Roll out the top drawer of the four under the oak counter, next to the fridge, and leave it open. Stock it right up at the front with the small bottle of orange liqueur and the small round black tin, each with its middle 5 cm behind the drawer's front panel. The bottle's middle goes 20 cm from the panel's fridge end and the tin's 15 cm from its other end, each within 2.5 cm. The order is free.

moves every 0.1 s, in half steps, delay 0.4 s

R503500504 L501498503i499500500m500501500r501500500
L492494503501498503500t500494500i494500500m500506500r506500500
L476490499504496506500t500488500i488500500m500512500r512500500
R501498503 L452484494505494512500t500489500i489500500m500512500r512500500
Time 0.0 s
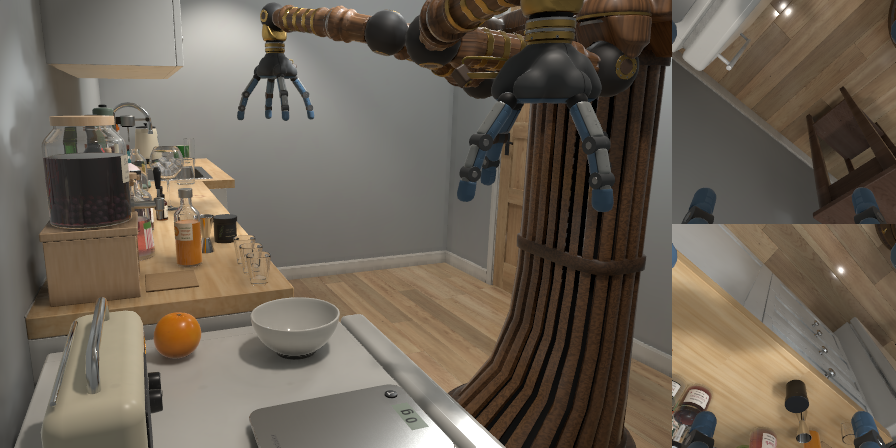C512 R455506674500600500534500406195t500390679i609500679m500609679r391500679e534454609 L569524431500600500466500594195t500610679i610500679m500390679r390500679e551466533

L430480492508490515500t500491500i489500500m500511500r511500500
L417476492511488519500t500494500i489500500m500511500r511500500e515470474
L410474488510486521500t500495500i489500500m500511500r511500500e518466469
L407472489511486523500t500494500i489500500m500511500r511500500e520472465
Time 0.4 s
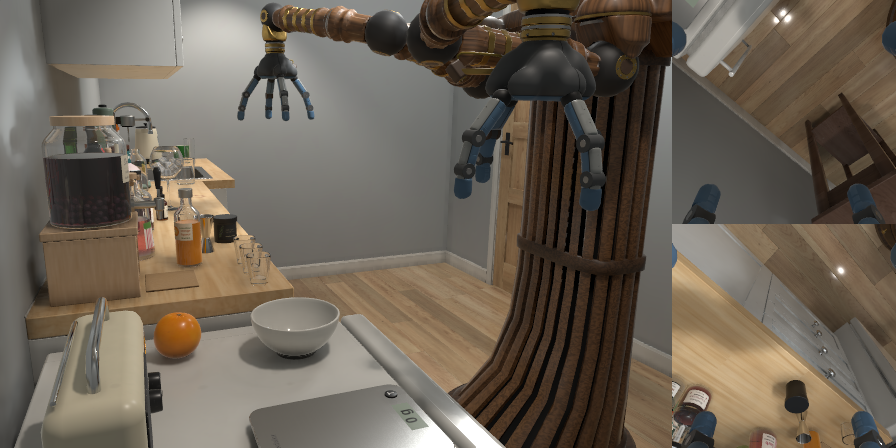C512 R455506674500600500535500406195t500390679i609500679m500609679r391500679e534454609 L565523431497600502464497593181t500601679i600500679m500400679r400500679e551465532

L405474488511486523500t500493500i489500500m500511500r511500500e521478468
L405474488511486523500t500492500i489500500m500511500r511500500e522480466
L405472488510486525500t500492500i489500500m500511500r511500500e521484466
L404472490510486525500t500491500i488500500m500512500r512500500e522488466
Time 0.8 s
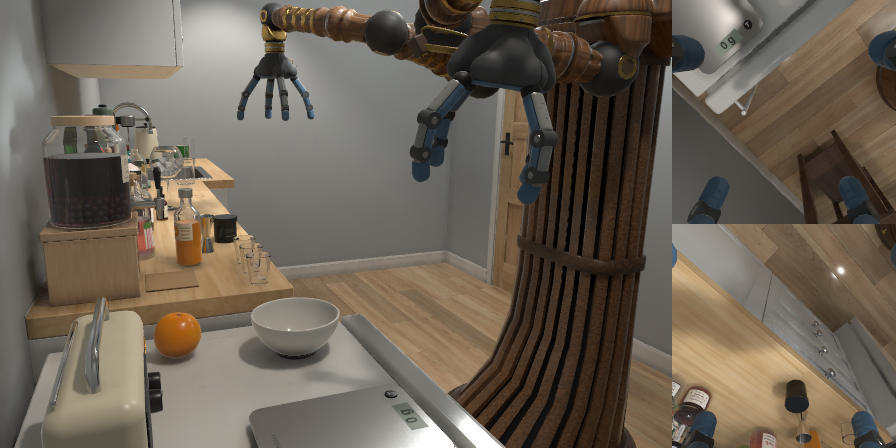C512 R455506674500600500535500406195t500390679i609500679m500609679r391500679e534454609 L546519428484598509456485589159t500592679i587500679m500413679r413500679e554459527

L405474488511486523500t500491500i488500500m500512500r512500500e524494465
L405474488511486523500t500491500i488500500m500512500r512500500e525498463
L407474489510484525500t500491500i488500500m500512500r512500500e523498462
L409474490510484525500t500490500i488500500m500512500r512500500
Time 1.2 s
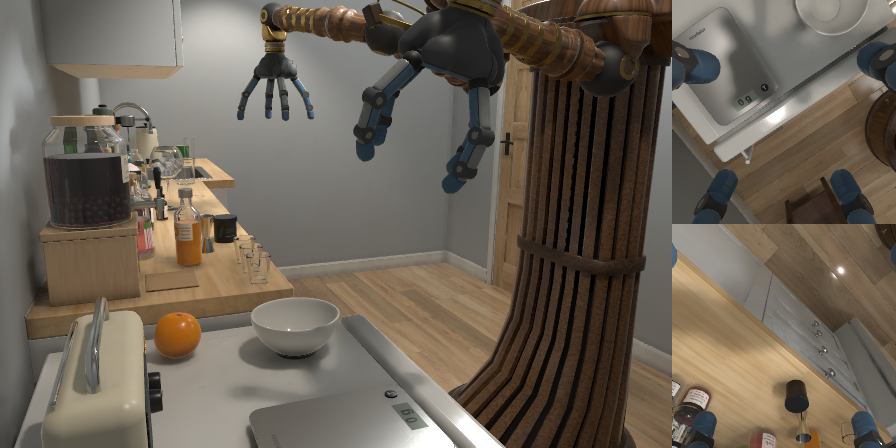C512 R455506674500600500535500406195t500390679i609500679m500609679r391500679e534454609 L524513425467593514451470582136t500582679i574500679m500426679r426500679e559454520

L411474491508486524500t500488500i487500500m500512500r512500500
L421478492507488521500t500488500i487500500m500513500r513500500
L436482495507490517500t500488500i487500500m500513500r513500500
L453484496504492513500t500487500i487500500m500513500r513500500
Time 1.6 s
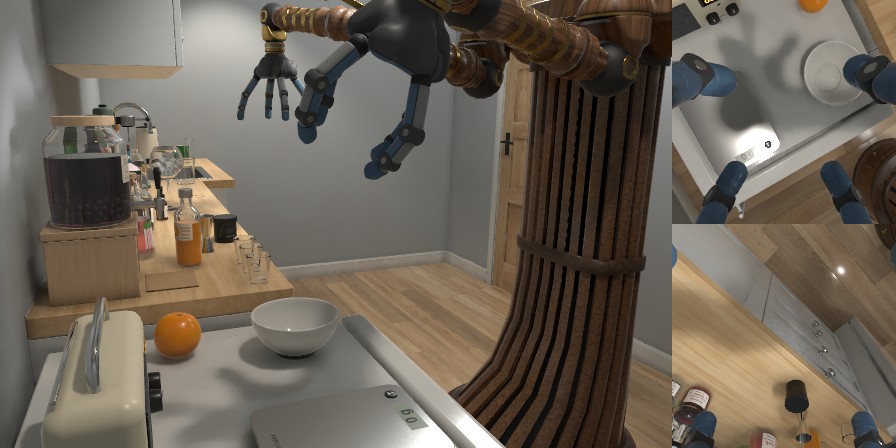C512 R455506674500600500535500406195t500390679i609500679m500609679r391500679e534454609 L503508422451586518448455573110t500570679i559500679m500441679r441500679e564452512

L467488499504494511500t500487500i488500500m500512500r512500500
L481492502501496507500t500487500i494500500m500506500r506500500
Lt500487499i495500499m500505499r505500499
Lt500495498i492500497m500508497r508500497
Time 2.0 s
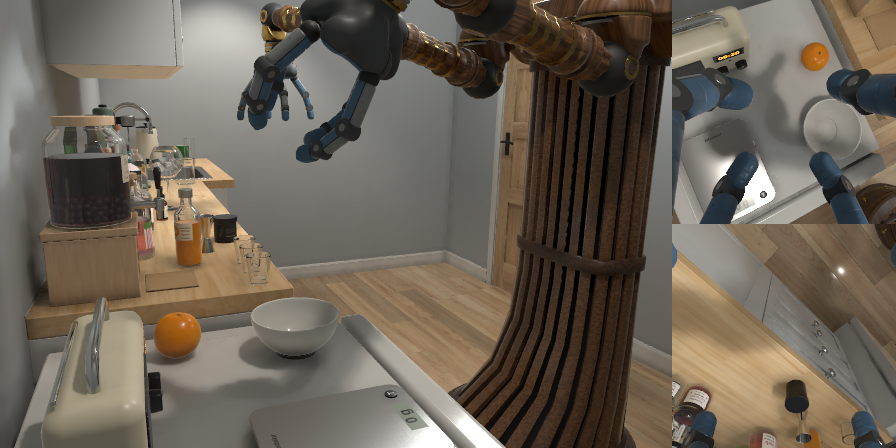C512 R455506674500600500535500406195t500390679i609500679m500609679r391500679e534454609 L486504420440578519448445565080t500555679i544500679m500456679r456500679e568454505

Lt500485493i474500488m500526488r526500488
Lt500496500i500500501m500500501r500500501
Lt500493498i492500497m500508497r508500497
L504496504t500485494i484500491m500516491r516500491
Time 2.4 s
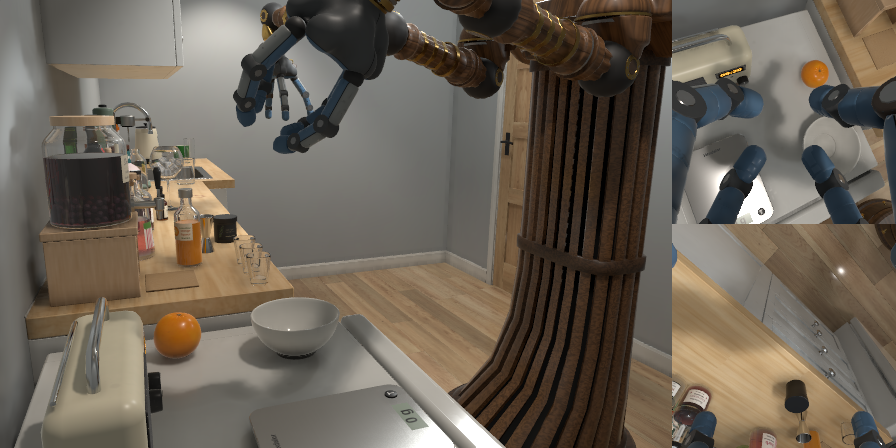C512 R455506674500600500535500406195t500390679i609500679m500609679r391500679e534454609 L482503419437575518449442564054t500538679i535500679m500465679r465500679e570455503

L505496507t500502502i509500503m500491503r491500503
L505494507
Lt500511506
hold
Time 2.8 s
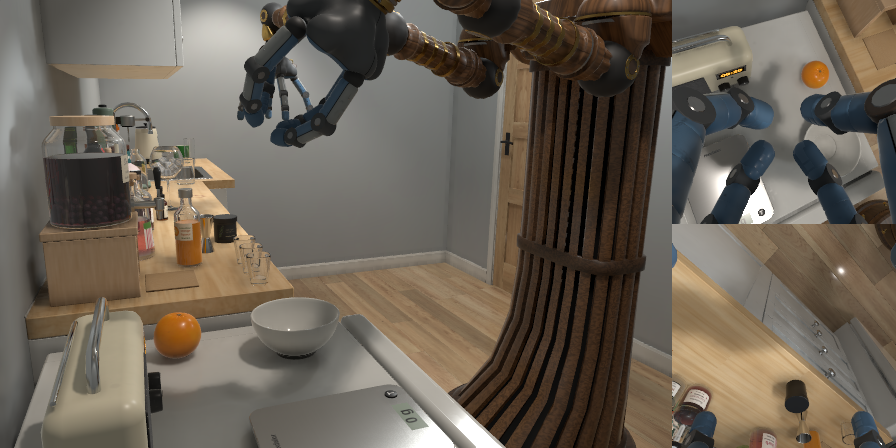C512 R455506674500600500535500406195t500390679i609500679m500609679r391500679e534454609 L482503419437575518449442564033t500530676i523500675m500477675r477500675e569455503

hold
hold
Le504518491
Le501532489
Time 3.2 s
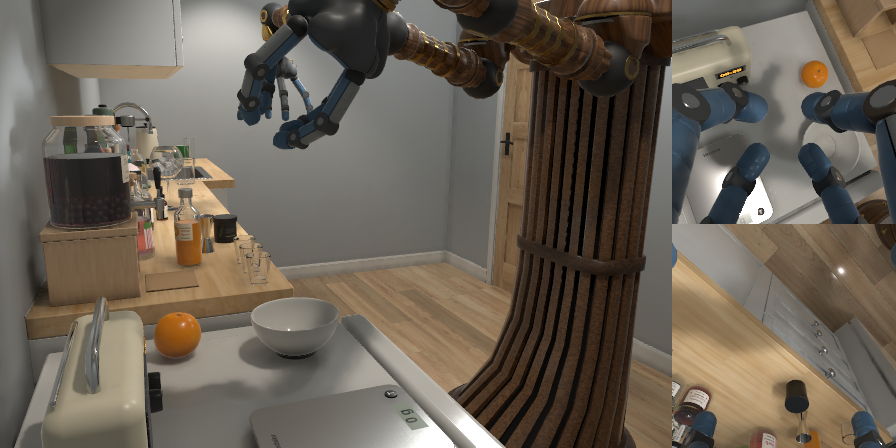C512 R455506674500600500535500406195t500390679i609500679m500609679r391500679e534454609 L483503420437575518449442564046t500533679i532500678m500468678r468500678e569455504

Le500542487
L502500505e502540487
Le504538488
Le506536487
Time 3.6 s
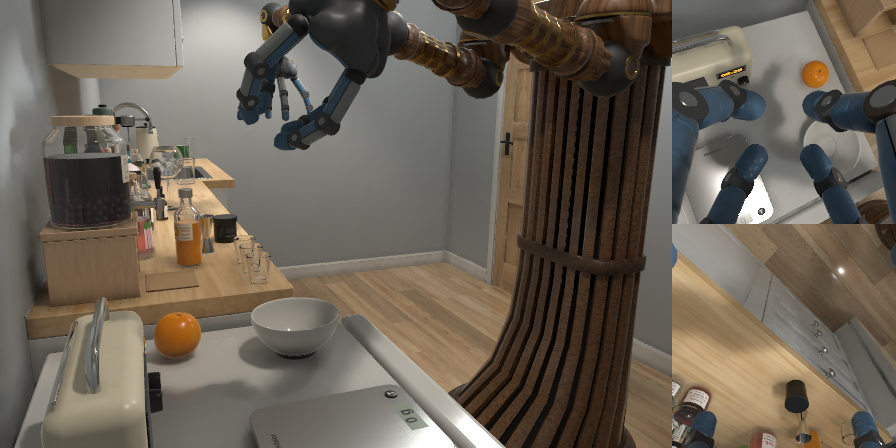C512 R455506674500600500535500406195t500390679i609500679m500609679r391500679e534454609 L483502419437575518449442564048t500534679i533500679m500467679r467500679e569455504

Le508534484
Le510532480
Le511530483
Le513532479
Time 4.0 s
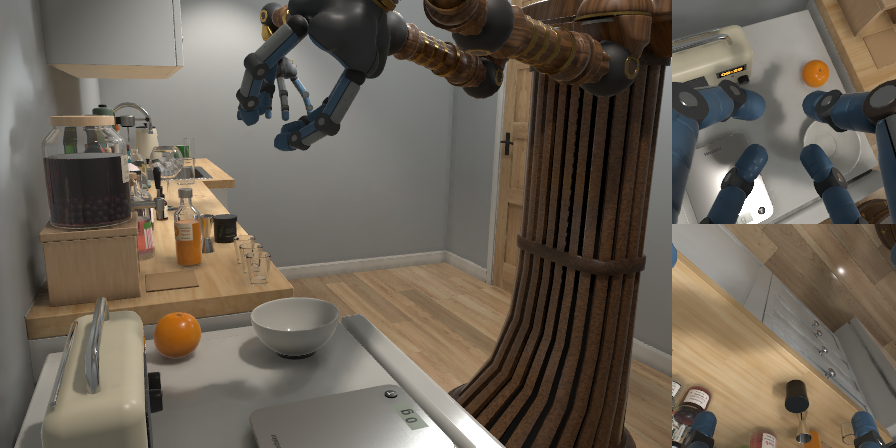C512 R455506674500600500535500406195t500390679i609500679m500609679r391500679e534454609 L483503419437576518449442564048t500534679i533500679m500467679r467500679e567462503

Le514530480
Le515528479
Le514528480
Le516524481
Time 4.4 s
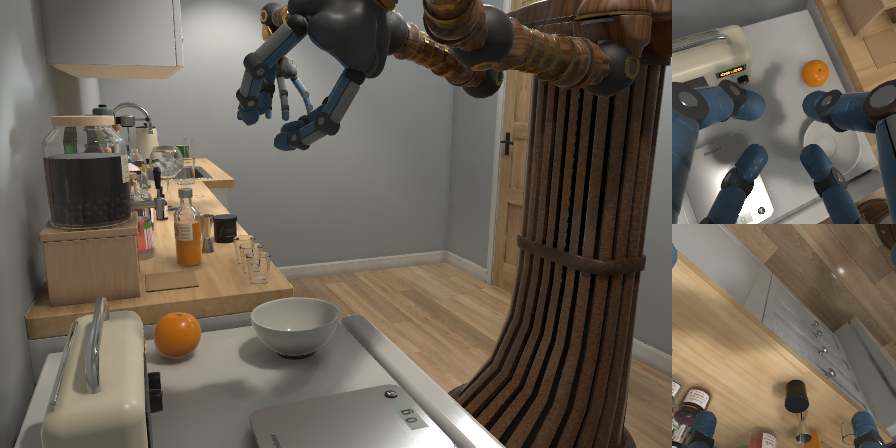C512 R455506674500600500535500406195t500390679i609500679m500609679r391500679e534454609 L483503419437576518449443564048t500534679i533500679m500467679r467500679e567469502

Le520526479
Le524534474
Le523528476
Re496504504 Le524524474
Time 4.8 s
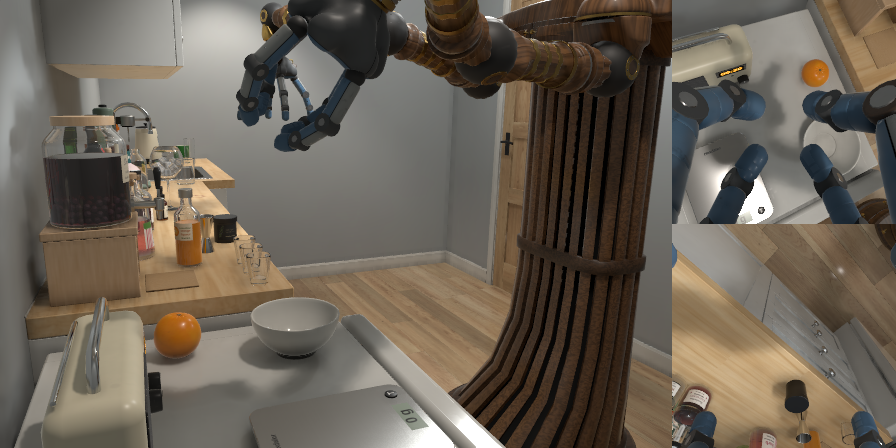C512 R455506674500600500535500406195t500390679i609500679m500609679r391500679e534454609 L483503419437576518449443564048t500534679i533500679m500467679r467500679e568475500

Re496504503 Le530530468
Le537536462
L504504504502500501500e534530463
Le525516477
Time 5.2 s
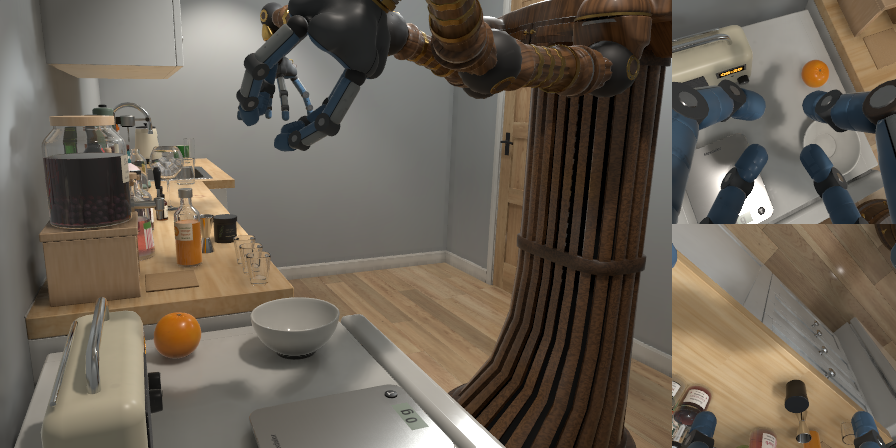C512 R455506674500600500535500406195t500390679i609500679m500609679r391500679e534454609 L483503419437575518449442564048t500534679i533500679m500466679r467500679e570479498

Le522508478
L502494505e525504477
Le526502475
Le524500479
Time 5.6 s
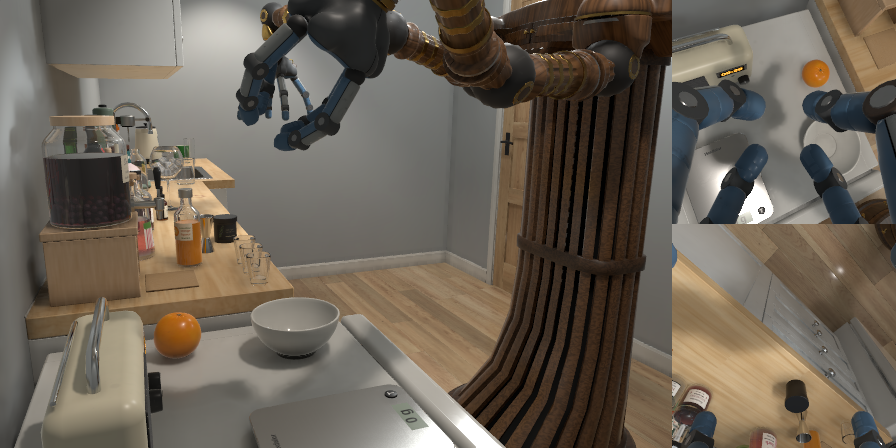C512 R455506674500600500535500406195t500390679i609500679m500609679r391500679e534454609 L483503419437576517449443564048t500534679i533500679m500466679r467500679e575485494

Le523500480
L504500504e519498480
Le511492487
hold
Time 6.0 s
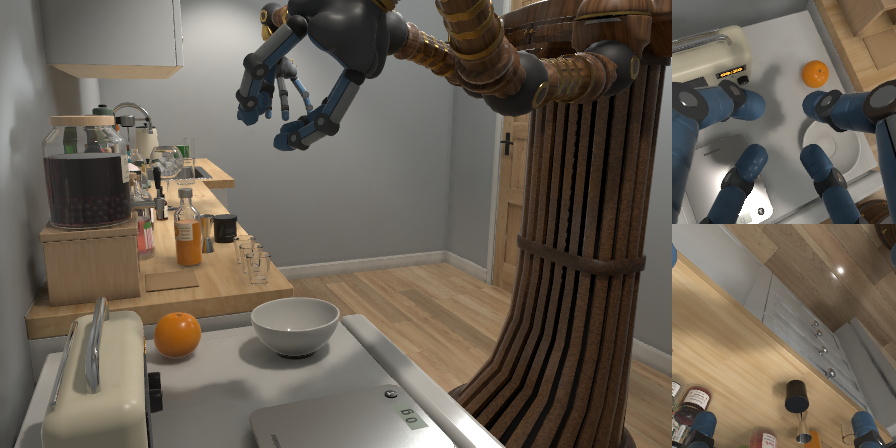C512 R455506674500600500534500406195t500390679i609500679m500609679r391500679e534454609 L482503419437575517449442564048t500534679i533500679m500466679r467500679e579489490

hold
hold
L488488519495498497500
L472476533487494494500
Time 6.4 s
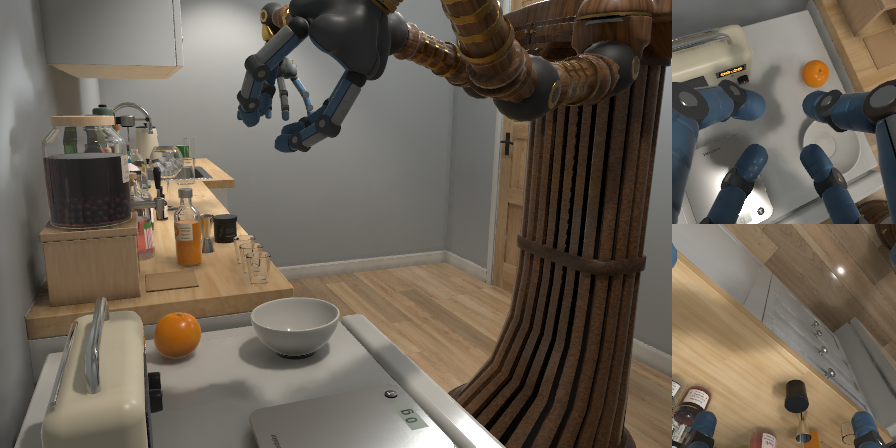C512 R455506674500600500535500406195t500390679i609500679m500609679r391500679e534454609 L483503419436575518449442564048t500534679i533500679m500466679r467500679e583491487

L454464551479492489500
L442458563473490487500
L434454574469488487500
L435454577466488487500
L440456580466490487500
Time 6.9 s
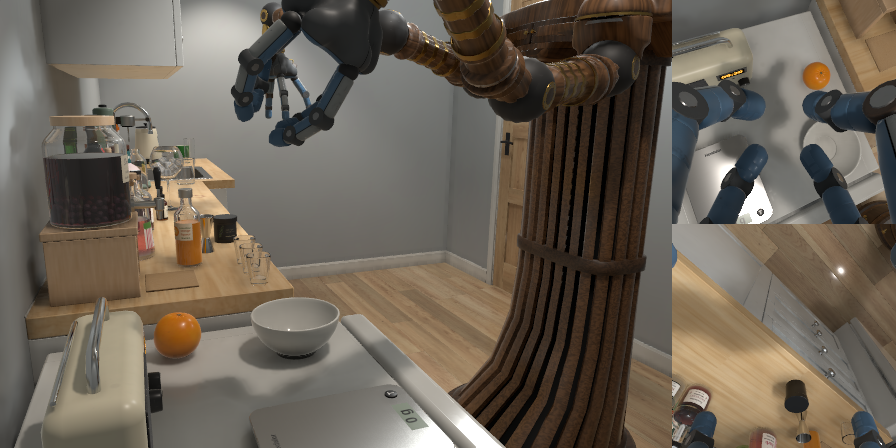C512 R455506673500600500534500406195t500390679i609500679m500609679r391500679e534454609 L480501422438577513447446565048t500534679i533500679m500466679r467500679e580492489

L444460581466492487500
L449464584465492489500
L452466588464494491500
L457472590464496491500
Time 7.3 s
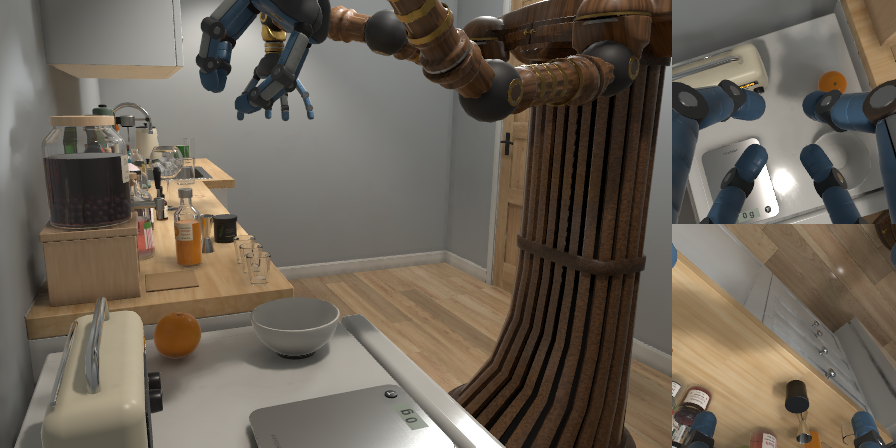C512 R455506674500600500534500406195t500390679i609500679m500609679r391500679e534454609 L466492435446583490437467570048t500534679i533500679m500466679r467500679e570491500

L463476591463496493500e471506548
L469482592465496494500e479514546
L475488590464498495500e479520546
L482492594464500495500e485528544
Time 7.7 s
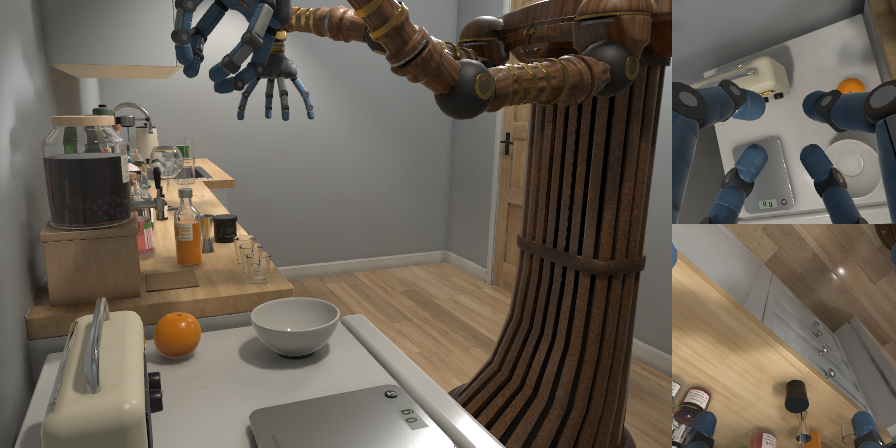C512 R455506674500600500535500406195t500390679i609500679m500609679r391500679e535454609 L454485452454582466431491571048t500534679i533500679m500466679r467500679e561491512

L488498595463502497500
L495506596463504497500
L501512597463504497500
L507516597464504500500
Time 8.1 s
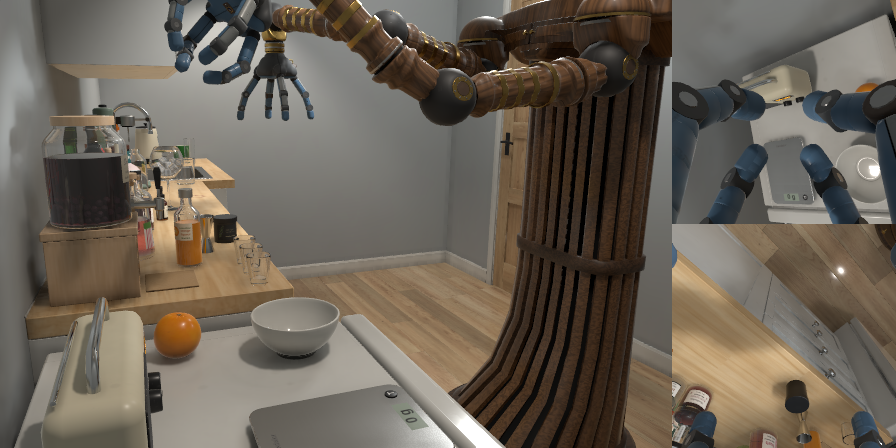C512 R455506674500600500534500406195t500390679i609500679m500609679r391500679e534454609 L447480471459572443429514569048t500534679i533500679m500466679r467500679e556495522

L512522596463506502500e510558521
L520532595463506502500e515562514
L525540593464506500500e520564514
L529546593466508501500e524568514
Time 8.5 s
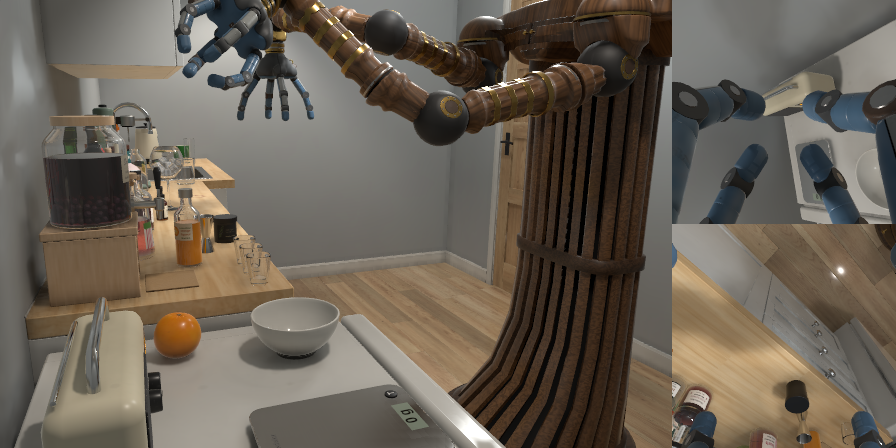C512 R455506674500600500535500406195t500390679i609500679m500609679r391500679e534454609 L445481491459554427431534564048t500534679i533500679m500466679r467500679e556506529

L533550590467510504500e530568511
L537556586469510504500e534568508
L539560582471510504500e535564506
L541566579474510503500e538562505
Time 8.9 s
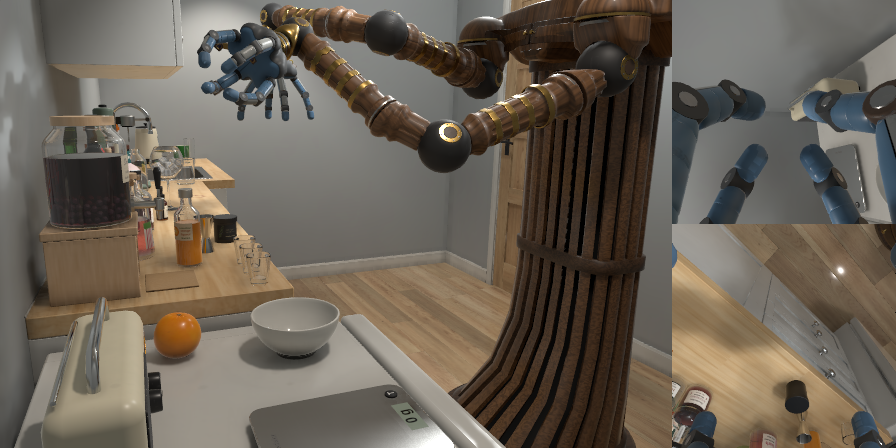C512 R455506674500600500535500406195t500390679i609500679m500609679r391500679e534454609 L448487512455532417434550555048t500534679i533500679m500466679r467500679e559520533

L542568572474510503500e539560506
L541572570476510504500e542558505
L543576566479510503500e544556506
L542578564481512502500e544552506
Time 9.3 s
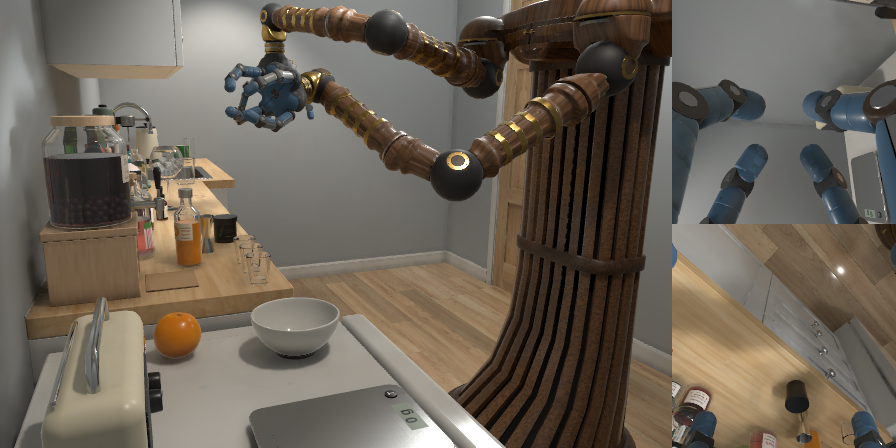C512 R455506674500600500535500406195t500390679i609500679m500609679r391500679e534454609 L455498532447511416437561548048t500534679i533500679m500466679r467500679e567536534

L539580560484512501500e544550506
L538584555488512501500e545546509
L536588554489512499500e545544509
L535590551493512496500e545540509
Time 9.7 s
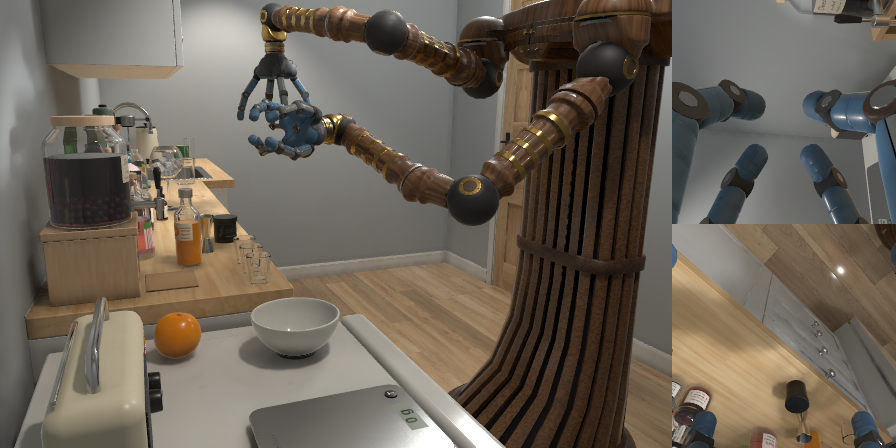C512 R455506674500600500535500406195t500390679i609500679m500609679r391500679e534454609 L463513549440495420439567542048t500534679i533500679m500466679r467500679e577549535

L530592547494514495500e543538508
L526592542496514494500e544536506
L524596541499516493500e541534507
L520598537504516491500e540528505
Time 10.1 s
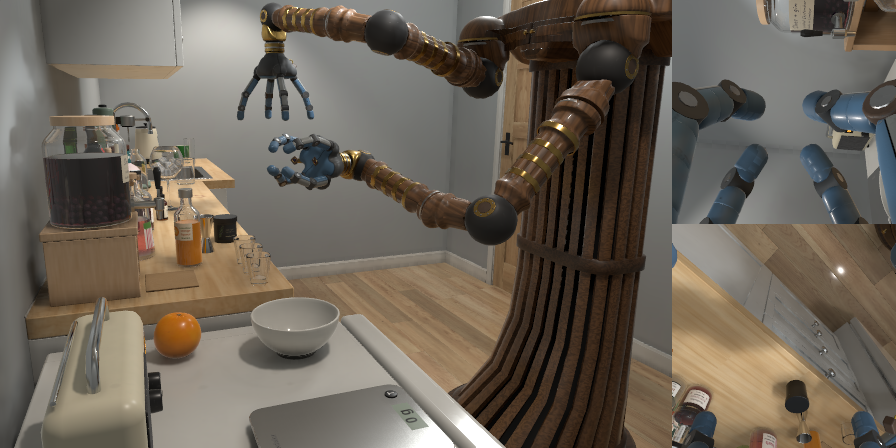C512 R455506674500600500535500406195t500390679i609500679m500609679r391500679e534454609 L471531562432487428443571540048t500534679i533500679m500466679r467500679e587560536

L513600531506516487500e538524505
L507602526508516484500e536522505
L503604521511518483500e533520501
L496602518517518479500e530514495
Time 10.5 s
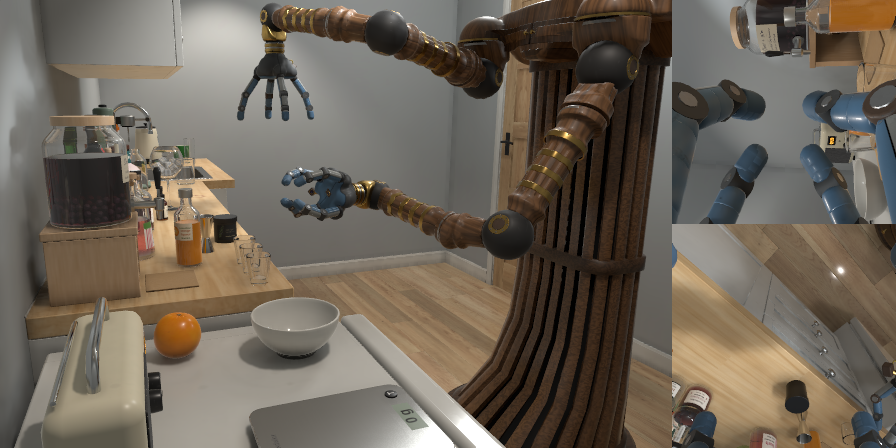C512 R455506674500600500535500406195t500390679i609500679m500609679r391500679e534454609 L476552572424488436451575544048t500534679i533500679m500466679r467500679e597568538

L491600513519518476500e524510492
L485590508519518476500e519504489
L482582504521518477500e512500486
L482566500518516478500
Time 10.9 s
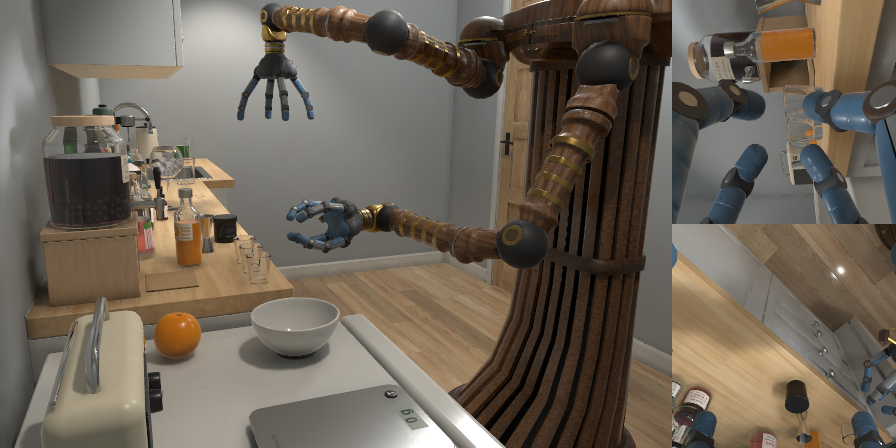C512 R455506674500600500535500406195t500390679i609500679m500609679r391500679e534454609 L478575579416499446465577554048t500534679i533500679m500466679r467500679e605573539

L485552499514512480500
L489536499512510486500
L493524501508506493500
L498510499504504496500
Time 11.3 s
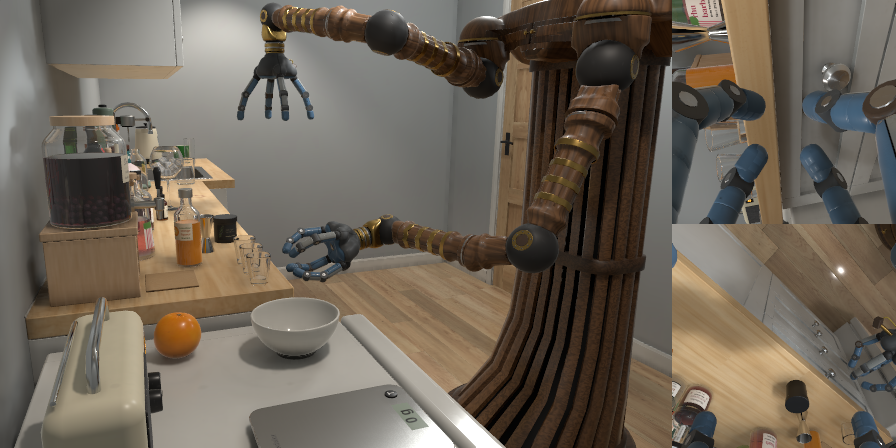C512 R455506674500600500535500406195t500390679i609500679m500609679r391500679e534454609 L474597581412521458485572568048t500534679i533500679m500466679r466500679e610575537

hold
L503496499500500500500
hold
hold
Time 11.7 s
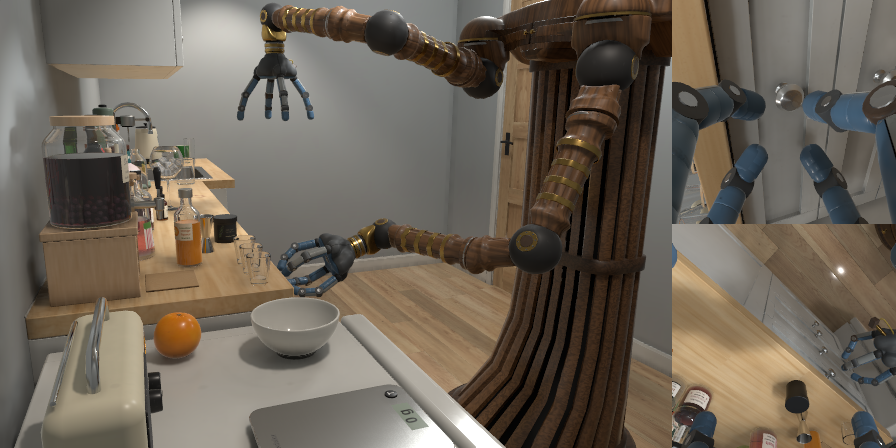C512 R455506674500600500535500406195t500390679i609500679m500609679r391500679e534454609 L471607581412533467497567574048t500534679i533500679m500466679r466500679e610574536

hold
hold
L501498498
L499500497
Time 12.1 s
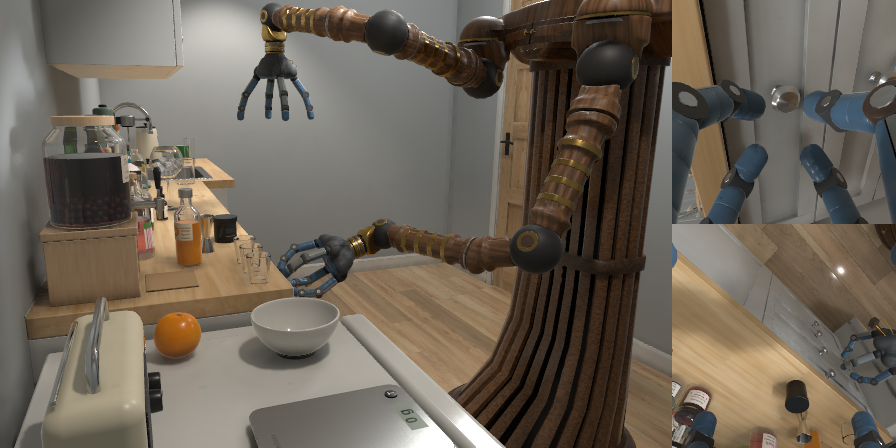C512 R455506674500600500535500406195t500390679i609500679m500609679r391500679e534454609 L471607581412534467498567575048t500534679i533500679m500466679r466500679e611574535

hold
L503498499
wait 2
L487506494e482490496
L475512487e472486497
L468516484e471486499
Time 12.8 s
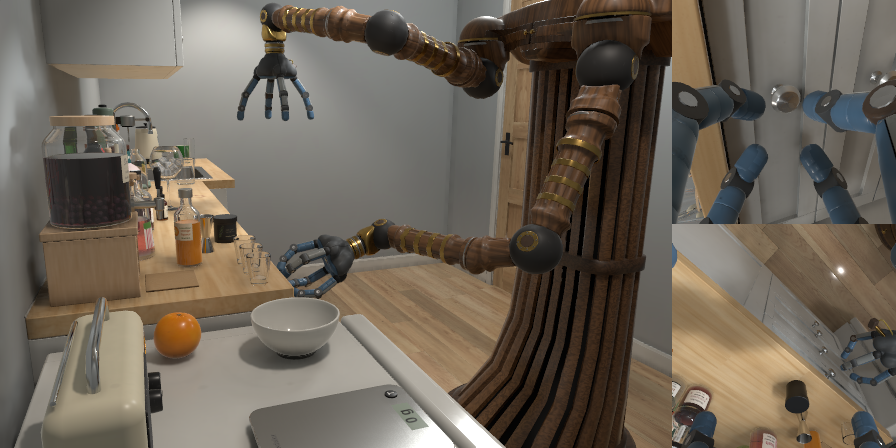C512 R455506674500600500535500406195t500390679i609500679m500609679r391500679e534454609 L471607581412534467498567575048t500534679i533500679m500466679r466500679e611574535

L468516484
L470512485
L474508489
L478506491
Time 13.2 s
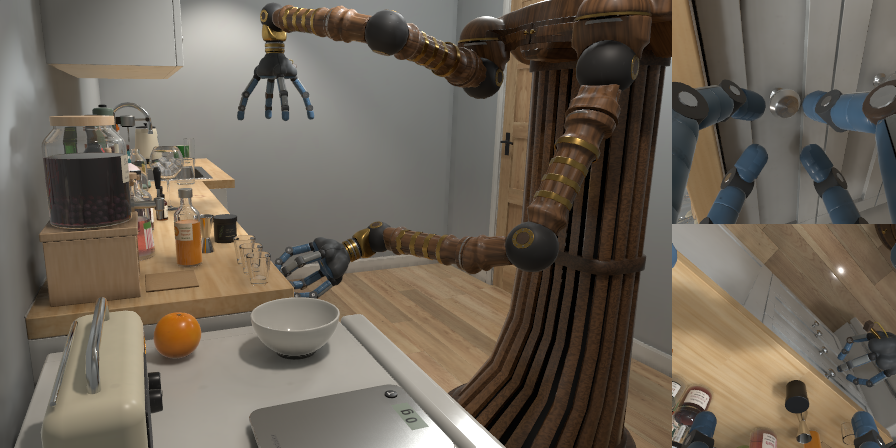C512 R455506674500600500535500406195t500390679i609500679m500609679r391500679e534454609 L467609579412534467498567575048t500534679i533500679m500466679r466500679e608573535

L478508491
L479508492
L484506492e479486501
L491502496
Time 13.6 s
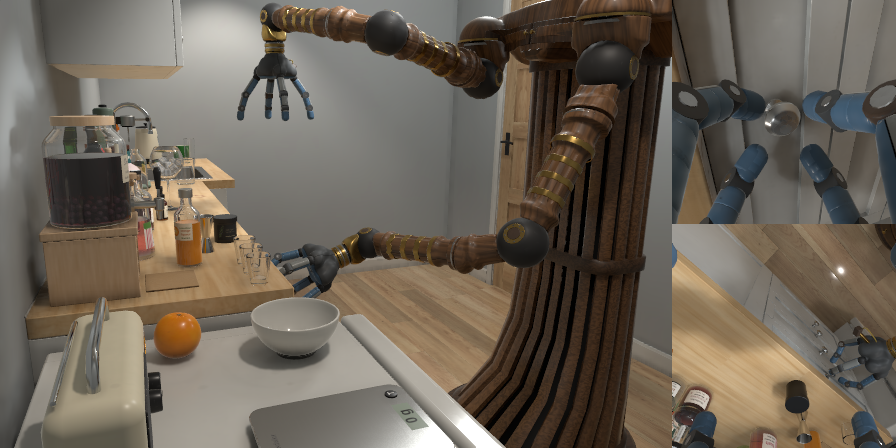C512 R455506674500600500535500406195t500390679i609500679m500609679r391500679e534454609 L460612576412534467498567575048t500534679i533500679m500466679r466500679e603571535

hold
hold
hold
Lt500494500i495500500m500505500r505500500
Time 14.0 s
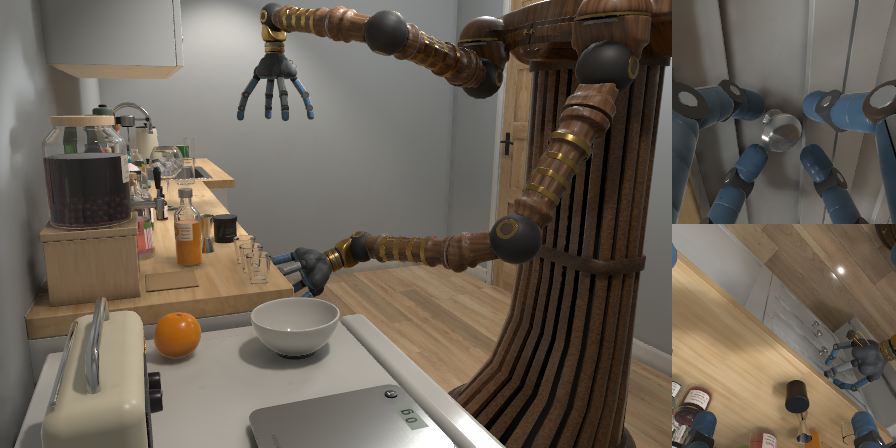C512 R455506674500600500535500406195t500390679i609500679m500609679r391500679e534454609 L455614574412534467498567575048t500534679i533500679m500466679r466500679e600569536

hold
Lt500494500i495500500m500505500r505500500
Lt500494500i495500500m500505500r505500500
Lt500494500i495500500m500505500r505500500
Lt500494500i495500500m500501500r505500500
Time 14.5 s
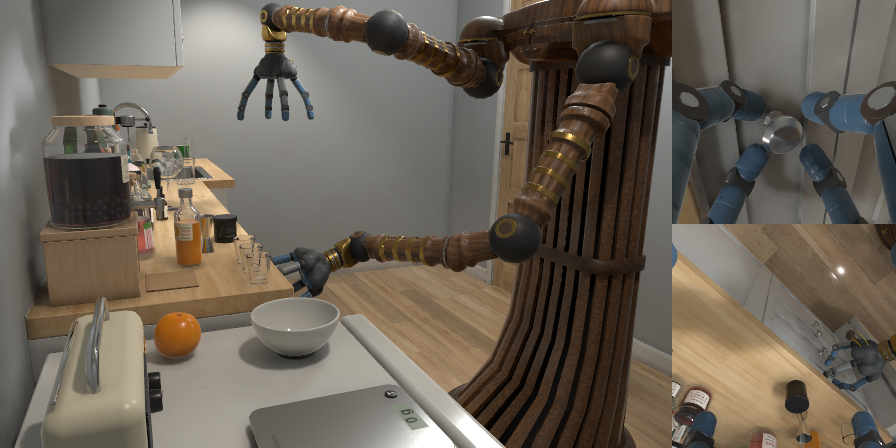C512 R455506674500600500535500406195t500390679i609500679m500609679r391500679e534454609 L455614575412534467498567575043t500531679i532500679m500468679r468500679e599568536

Lt500499500i499500500r502500500
Lt500487493i482500490m500520490r518500490
Lt500475484i465500477m500537477r535500477
Lt500467476i454500464m500548464r545500464
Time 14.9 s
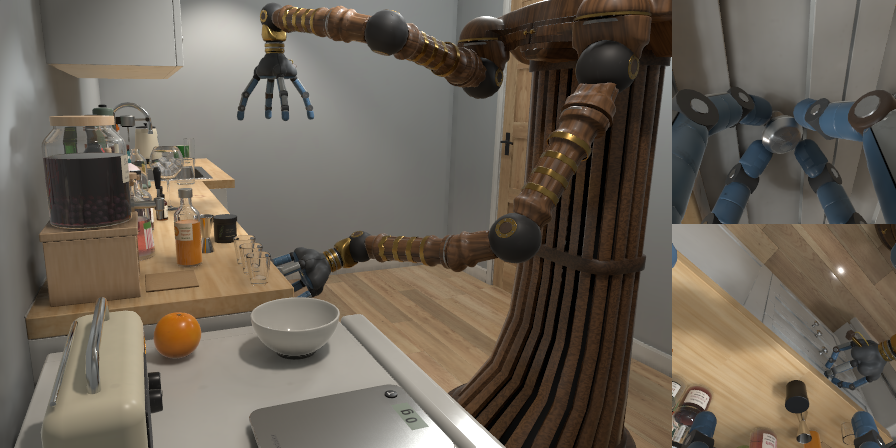C512 R455506674500600500535500406195t500390679i609500679m500609679r391500679e534454609 L455614575412534467498567575032t500524680i526500680m500472680r474500679e599568536

L512498504t500468477i456500466m500546465r544500466
L525498508i457500467
L538496513
L551496519r543501467
L564498523e538520496
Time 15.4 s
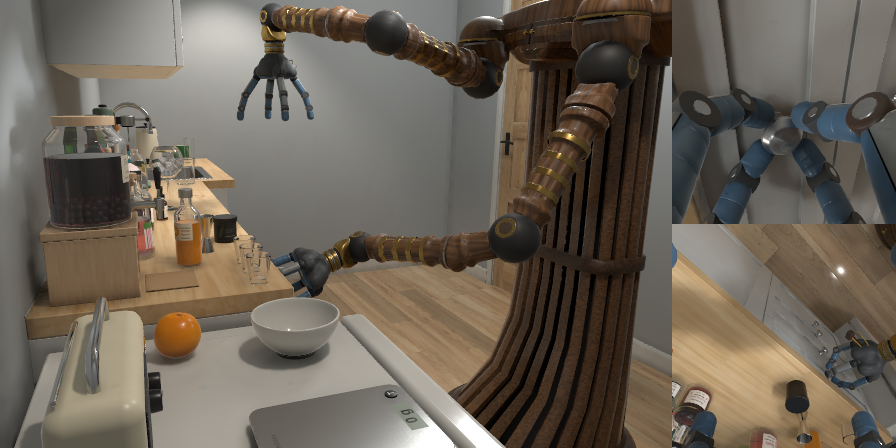C512 R455506674500600500535500406195t500390679i609500679m500609679r391500679e534454609 L455614574412534467498567575028t500521678i524500678m500474678r476500678e599568536

L578498528e547524496
L586498530e557528502
L589498531e561528504
L589498531e558524505
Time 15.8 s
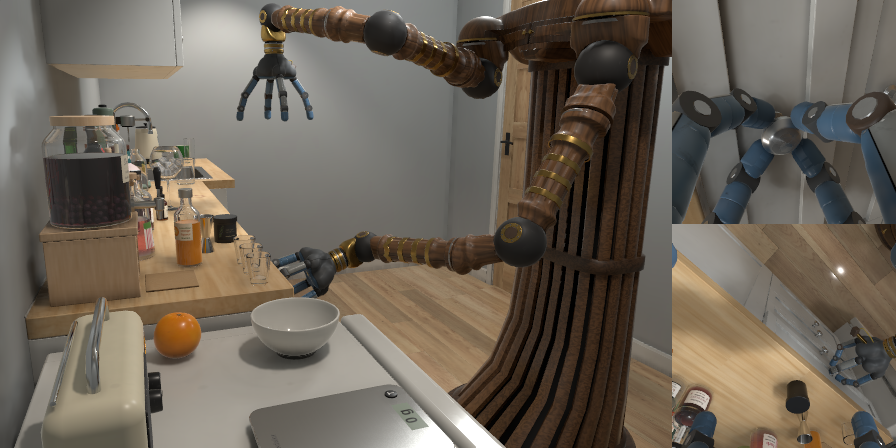C512 R454506674500600500534500406195t500390679i609500679m500609679r391500679e534454609 L460614576412533468498567575027t500521678i523500678m500474678r476499678e604571536

L589498531e555522503
L591498532e549516500
R504498500 L591498532i457499468m501545466e542510496
L589498531e533506492
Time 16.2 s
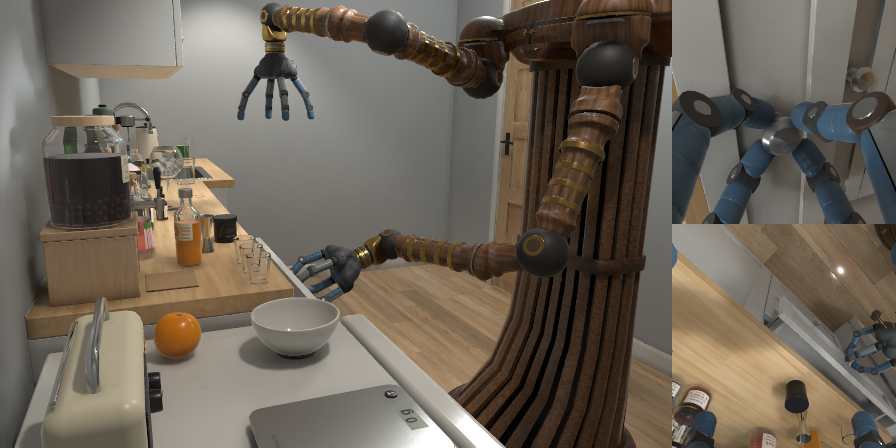C512 R455506674500600500535500406195t500390679i609500679m500609679r391500679e534454609 L477614583411534468498566575027t500521678i523500678m499475678r476500678e616577536

L588498530e527504491
L588498530e522502491
L587498532e517502493
L580498529
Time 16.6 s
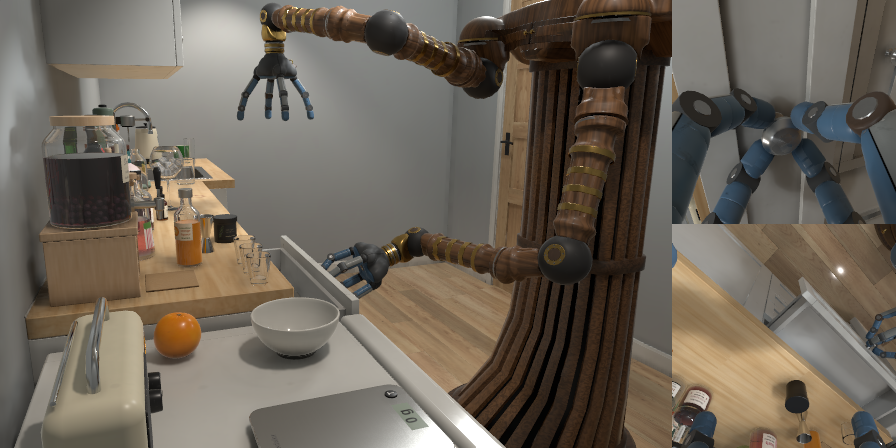C512 R455506674500600500535500406195t500390679i609500679m500609679r391500679e534454609 L497614590411533468498567575027t500522678i523500678m500475678r476500678e628581535

L570498526
L554498518
L538498513
L523498507
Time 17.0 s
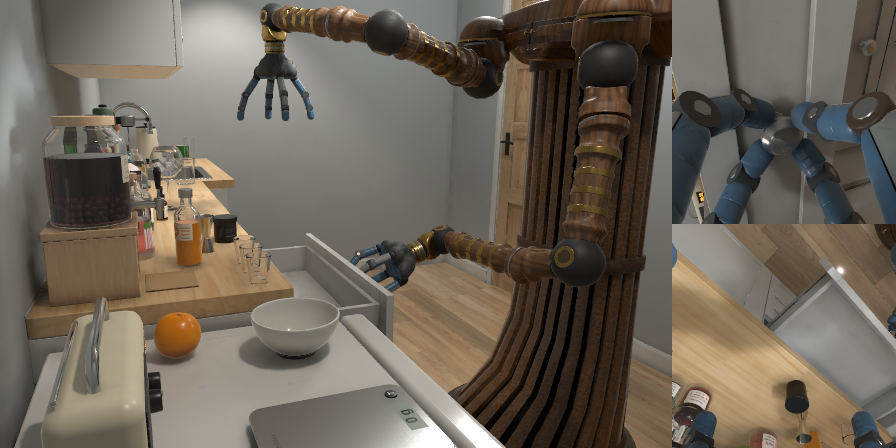C512 R455506674500600500535500406195t500390679i609500679m500609679r391500679e534454609 L515614597411533468498567575027t500521678i523500678m500474678r476500678e633581531

hold
hold
hold
L504498500t500483490i476499486m501526486r524501486
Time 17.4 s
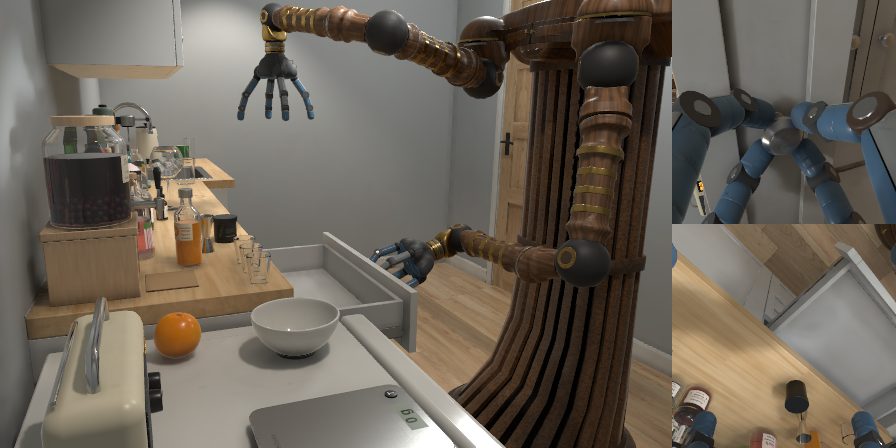C512 R455506674500600500535500406195t500390679i609500679m500609679r391500679e534454609 L527614601411533468498567575027t500521678i523500678m500475678r476500678e634581530

L506496501t500501500i499500500m500501500r501500500
L519492507i501500500m500499500r499500500
L532486512t500501500i501500500m500499500r499500500
L538480513t500500499i501499499m500498499r499500499
L534472508t500504500i504500500m500496500r497500500
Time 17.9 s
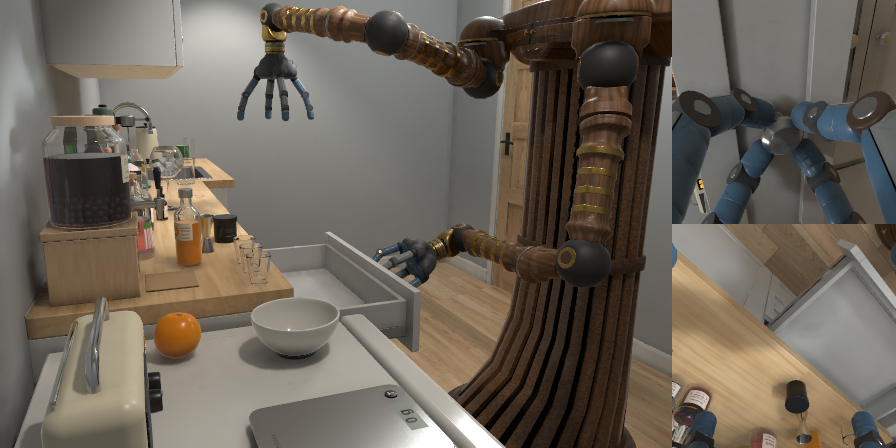C512 R455506674500600500535500406195t500390679i609500679m500609679r391500679e534454609 L528614601412533468498567575028t500522678i524500678m500474678r476500678e635581531

L521458499498504495500t500511500i510500500m500490500r490500500
L505442489498508490500t500515500i515500501m500485500r485500500
L496420478500512487500t500518500i519500501m500482500r482500500
L488402471499514484500t500518500i520500501m500481501r481500501
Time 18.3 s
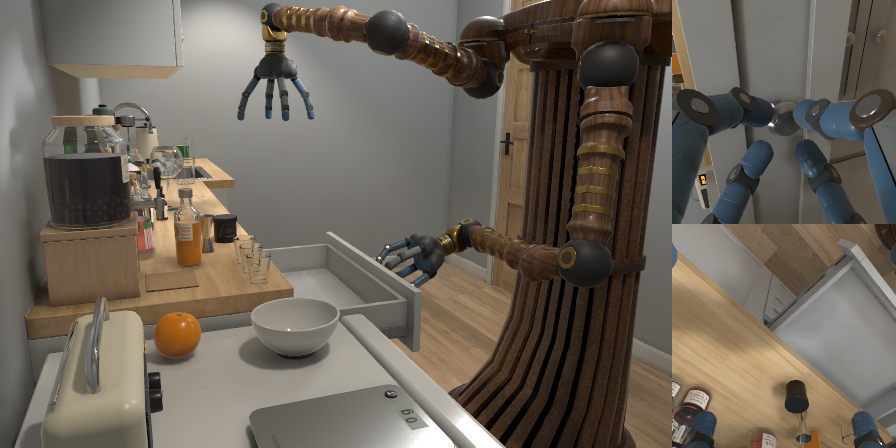C512 R455506674500600500535500406195t500390679i609500679m500609679r391500679e534454609 L535611603412534468498566575032t500524678i525500678m500473678r474500678e635581530

L472396470497514483500t500513500i513500500m500488500
L457400474497514483500m500494500
L439416483498518481500
L425434489499522479500e478506527
